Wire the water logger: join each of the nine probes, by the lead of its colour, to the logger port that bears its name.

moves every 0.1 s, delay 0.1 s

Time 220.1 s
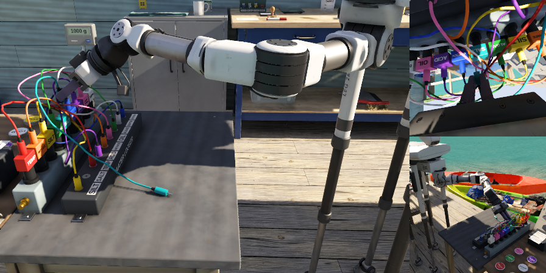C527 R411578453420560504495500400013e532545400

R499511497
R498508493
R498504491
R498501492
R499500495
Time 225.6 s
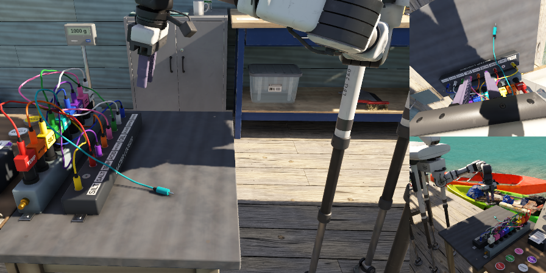C527 R466569436488599502480500402031e551523390

R509544471494505474500e475515512
R509543471494505475500e474514514
R509542471493504475500e473507519
R509540470493504475500e472502524
R508538468493505476500e470502528
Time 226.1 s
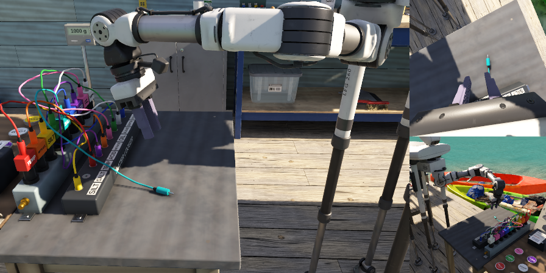C527 R471593420536593490471501404031e536528399

R506534471493504480500e472508526
R504530478494503485500e479516519
R503525487496502491500e486518511
R501518494498501496500
R500510498
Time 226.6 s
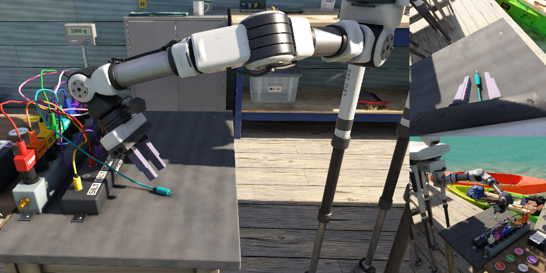C527 R474608410557580480466500406031e526535408

R500504500
hold
hold
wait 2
R502506502500503500497
R503513505500506500500
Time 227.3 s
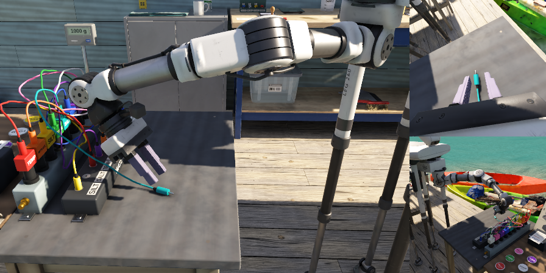C527 R474609410557580479465500406031e526536408

R503516505500506500500
R502515504500505500500
R502511502
R501507501
R500504500
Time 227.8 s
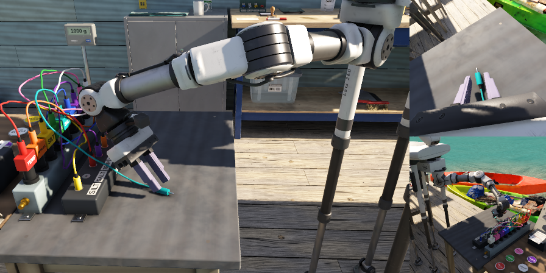C527 R475616412555580474458500409028e526539407

hold
hold
R500499500500500500484
hold
hold
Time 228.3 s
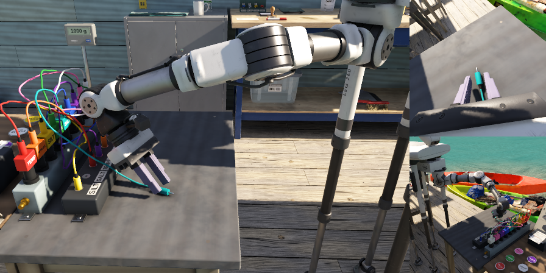C527 R475617412555580474458500409020e526539407

hold
R500501500
R500504500
R500508500e498502502
R500511500
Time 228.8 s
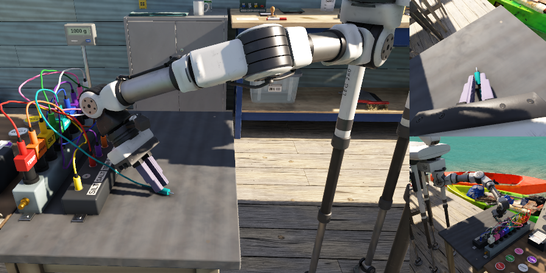C527 R475618412555580474458500409014e526539408

R500511500
R500508500
R500507500500500501493
R500507499500500501493
R500507499500500500493
